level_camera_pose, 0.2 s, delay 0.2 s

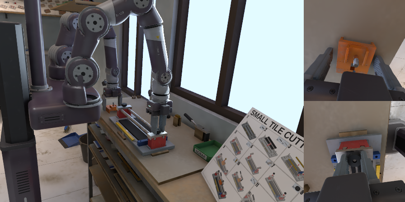R 49 388 839, 0 100 0, -83 0 -56, 28. L -210 464 1276, 0 100 0, -85 0 -52, 88. Base. Camera 497, 2 30 95, 100 -6 0
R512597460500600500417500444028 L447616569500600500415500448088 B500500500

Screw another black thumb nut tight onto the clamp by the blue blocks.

R512597460500600500404500529000
